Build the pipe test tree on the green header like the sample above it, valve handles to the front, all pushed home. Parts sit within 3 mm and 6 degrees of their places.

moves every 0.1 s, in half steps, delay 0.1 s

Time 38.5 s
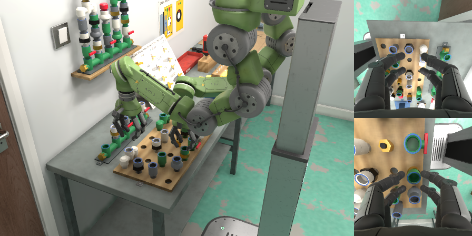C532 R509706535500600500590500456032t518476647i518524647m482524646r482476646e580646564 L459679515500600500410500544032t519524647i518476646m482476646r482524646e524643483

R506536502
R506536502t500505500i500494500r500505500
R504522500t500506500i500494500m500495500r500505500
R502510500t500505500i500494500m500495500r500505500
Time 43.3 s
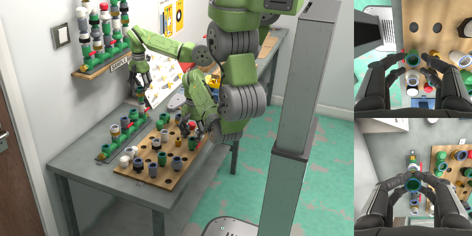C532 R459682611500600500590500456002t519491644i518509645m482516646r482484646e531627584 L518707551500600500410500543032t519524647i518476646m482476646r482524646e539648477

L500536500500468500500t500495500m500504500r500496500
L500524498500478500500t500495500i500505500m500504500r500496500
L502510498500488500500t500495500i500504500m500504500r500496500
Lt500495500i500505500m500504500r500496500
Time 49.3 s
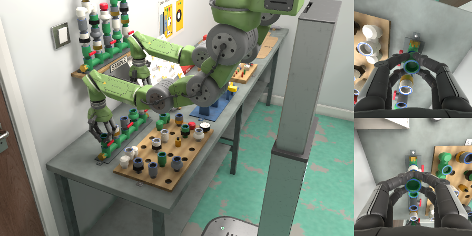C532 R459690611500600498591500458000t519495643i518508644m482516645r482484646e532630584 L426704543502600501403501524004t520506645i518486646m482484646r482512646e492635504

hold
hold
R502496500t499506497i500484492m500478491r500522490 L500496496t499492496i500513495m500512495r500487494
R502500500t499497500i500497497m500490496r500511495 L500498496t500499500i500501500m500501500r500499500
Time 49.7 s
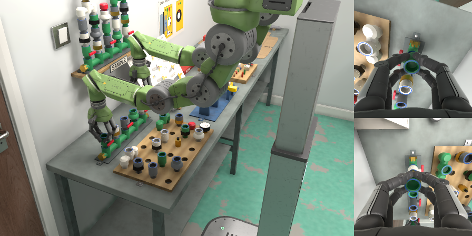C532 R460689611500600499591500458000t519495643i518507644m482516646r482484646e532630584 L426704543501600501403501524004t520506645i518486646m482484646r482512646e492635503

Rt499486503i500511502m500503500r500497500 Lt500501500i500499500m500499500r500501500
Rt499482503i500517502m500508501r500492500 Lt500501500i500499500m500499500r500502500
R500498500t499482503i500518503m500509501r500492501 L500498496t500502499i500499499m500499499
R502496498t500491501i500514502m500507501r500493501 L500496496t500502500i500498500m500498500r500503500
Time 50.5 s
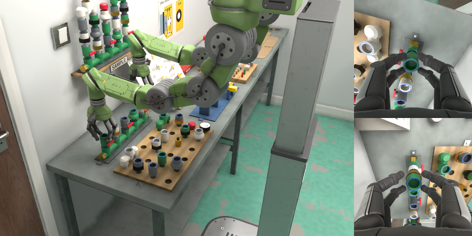C532 R460685611499600499591500458034t518475646i518525647m482525647r482476646e532628584 L426700543501600500403501524030t519521646i518475646m482472646r482523646e493634503

R525458462 L556448482500506500500t499501501i500502501m500502501
R539492439 L584476472500506500500m500506501
R547522429 L601500467500508498500i500502500m500506500
R546538427500502498500 L605514466498508498500m500505500
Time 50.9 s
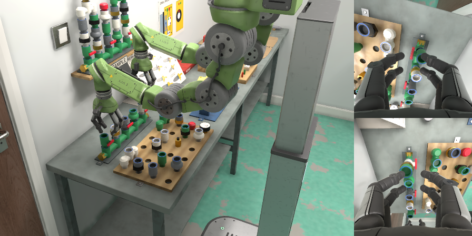C532 R465679603499600499591501458032t518476647i518524647m482524647r482476646e540631578 L438691538500600501404500528033t518524647i518475647m482472647r482525646e506640496

R545548429 L605522466498506498500
R543548431 L605524466498506498500m500502500
R543548433 L605524468500508498500
R543546431 L603522468500508500500
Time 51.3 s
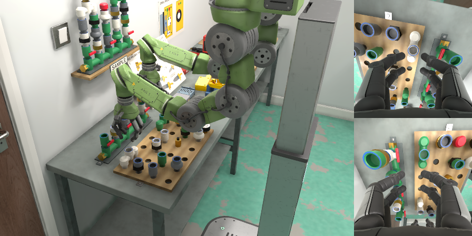C532 R474688588500600500590500457032t518476647i518524647m482524647r482476646e550639571 L459695531500600500405500533032t518524647i518476647m482475647r482525646e524646487

R543546431500502500500 L605522466500506500500
R543546431 L605522466500506498500
R543546435 L603522466498506498500
R541544439 L601522467498508498500
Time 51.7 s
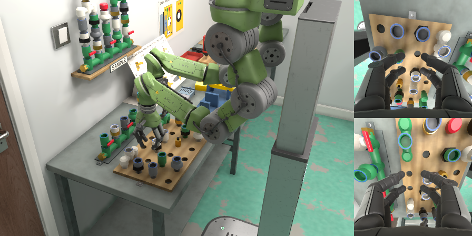C532 R482698574500600500590500456032t518476647i518524647m482524647r482476646e560645566 L480700524500600501407499537032t518524647i518476647m482476647r482525646e541648474

R530538454 L593522469500506498500
R518528473500500500500 L582522472500506498500
R507516488 L560520480500506500500
R504508494 L539518487500508500500
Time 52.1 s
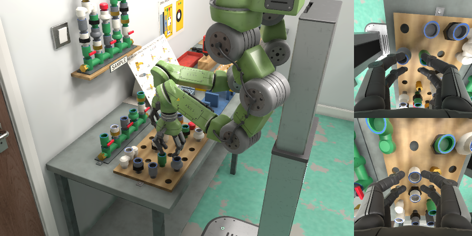C532 R488705566500600500590500456032t518476647i518524647m482524647r482476646e565648565 L498704518500600500409500541032t518524647i518476647m482476647r482525646e552647462

L521512494
L508506499
L502502500
hold
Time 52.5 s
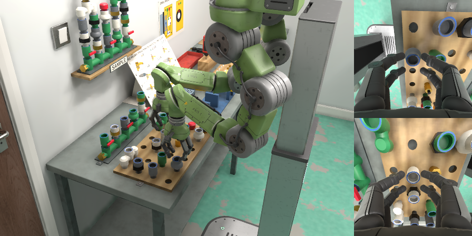C532 R488706565500600500590500456032t518476647i518524647m482524647r482476646e565648565 L502706517500600500410500544032t518524647i518476647m482476647r482525646e554647460

R502500500
hold
R502502500t500503500i500497500m500497500r500502500 L502502500t500497500i500503500m500503500r500498501
R502518500t500505500i500495500m500495500r500504500 L502516500t500495500i500505500m500505500r500496501
R504534500i500495500m500495500r500504500 L502530502t500495500m500505500r500496500
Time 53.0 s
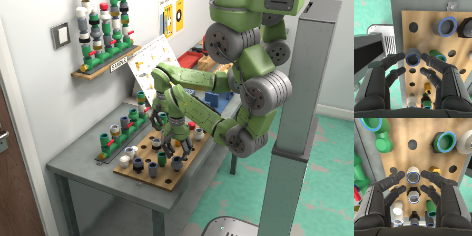C532 R488706566500600500590500456030t518477646i518523647m482523647r482477646e565648565 L502707517500600500410500544029t518522647i518477647m482477647r482524647e553647460

R504536500t500505500i500495500m500495500r500504500 L502530502t500495500i500505500m500505500r500494500
R502524500t500505500i500495500m500495500r500504500 L502522500t500495500i500505500m500505500r500494500
R502512500t500505500i500495500m500495500r500504500 Lt500495500i500505500m500505500r500495500
Rt500505500i500495500m500495500r500504500 L502504498t500495500i500505500m500505500r500494500
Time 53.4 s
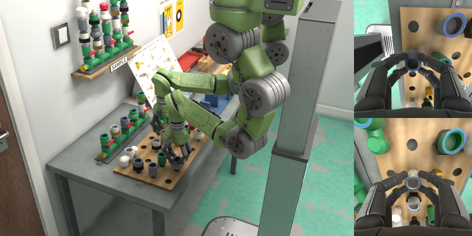C532 R488713566500600500590500456017t518484647i518517647m482517647r482482646e565650565 L502712517500600500410500544017t518516647i518483647m482483647r482518647e553648460

Rt500499500i500499500m500499500r500504500 L502500500t500500499i500501500m500500499r500494500
Rt500501499i500497499m500497499r500501500 Lt500497498i500505498m500505498r500495498
Rt500506498i500492497m500492497r500506498 Lt500493497i500510496m500511496r500490496
Rt500510497i500487495m500487495r500511496 Lt500490496i500514494m500515494r500488494
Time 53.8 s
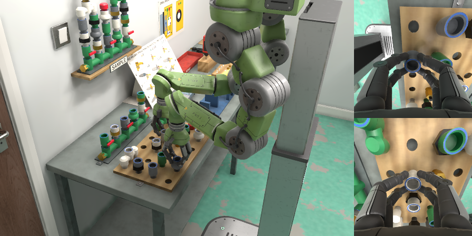C532 R488713566500600500590500456015t518484647i518516647m482516647r482483647e565650565 L502713517500600500410500544015t518515646i518484647m482483647r482515647e553648460

Rt500508497i500489496m500489496r500510496 Lt500493498i500510496m500512496r500490496
Rr500510496
Lm500511496
R502496500 L502498500
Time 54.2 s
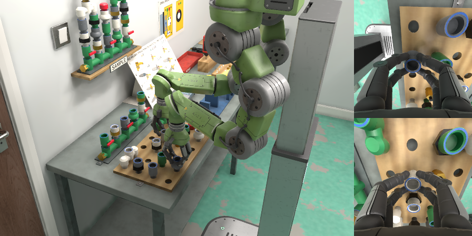C532 R488713566500600500590500456012t519486646i518514646m482515646r482484646e565650565 L502713517500600500410500544013t519514646i518485646m482485646r482515647e553648460

R500484500 L502486500
R498470502 L502470500
R491450507 L500446500
R481434515 L498428502
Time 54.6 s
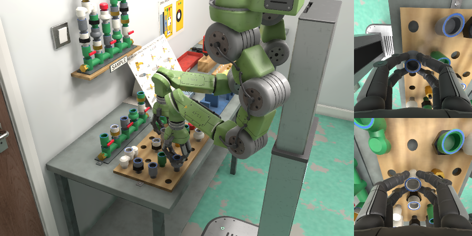C532 R488709566500600500590500456012t519486646i518514646m482515646r482484646e564648565 L502709517500600500410500544013t519514646i518485646m482485646r482515647e553647460

R466432526 L485418511t500492497i500511496m500512495r500488495
R453440537 L466420522t500491497i500513495m500514495r500487495
R443450544 L443438536t500490496i500514494m500515494r500485494
R438458547 L426460547
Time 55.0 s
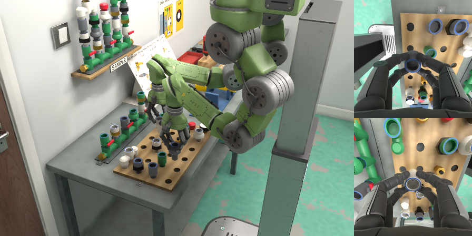C532 R480696572500600500590500456012t519486646i518514646m482515646r482484646e554643567 L497693520500600500410499544012t519513646i518485646m482485646r482515646e548644467

R436460549 L418476552t499491496i500515494
R438460549 L418482552m500515494
R438460547 L418482552
R440460548 L420482552
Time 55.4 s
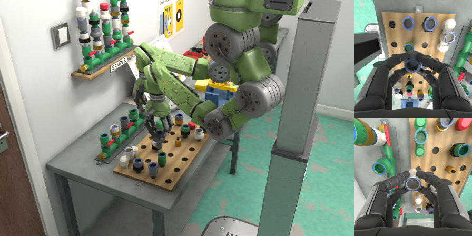C532 R467688582500600500590499456012t519486646i518514646m482515646r482484646e540636571 L480688531500600500410501544012t519513646i518485646m482485646r482515646e533642482

R438460547m500489496r500510496 L420482552
R442468546t499508497i500488495m500487495r500512495 L420484552
R455482535t499509497i500487495m500486495r500513495 L418484554
R472496524t499509496i500486494m500485493r500514494 L418484554
